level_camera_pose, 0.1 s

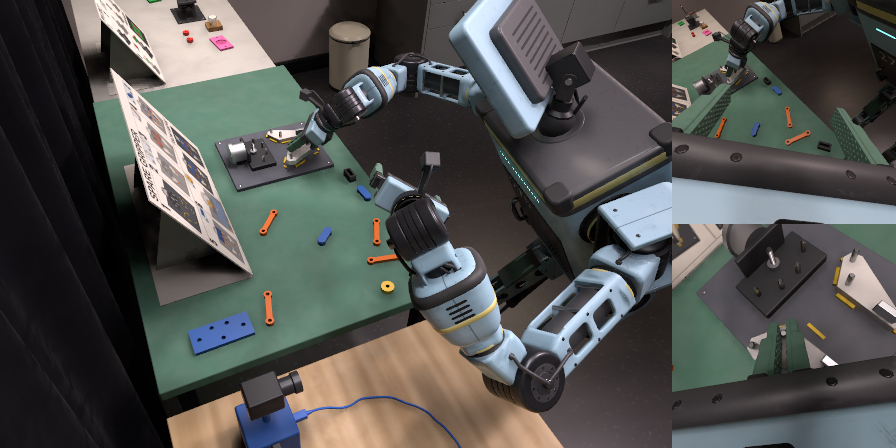R -105 870 1186, -69 71 14, 20 0 98, 7. L 134 617 725, 6 39 92, 88 41 -23, 110. Base. Camera 938, 1 70 71, 100 -1 0
R474717547431571514520500598007 L534654431506539592588541477110 B500500500

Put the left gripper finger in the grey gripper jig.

R473719551432571519527499596000
